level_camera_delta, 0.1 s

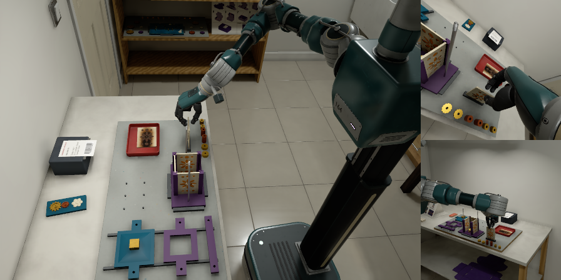R -30 779 856, 0 100 0, -100 0 -10, 13, tips 15 33 124, 24 61 126, 7 61 125, -10 40 66, -21 39 60. Base. Camera 916, 4 71 70, 100 -6 0

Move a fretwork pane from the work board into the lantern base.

R500511500500500500497t500501501i500496500m500497500r500500500l500501500
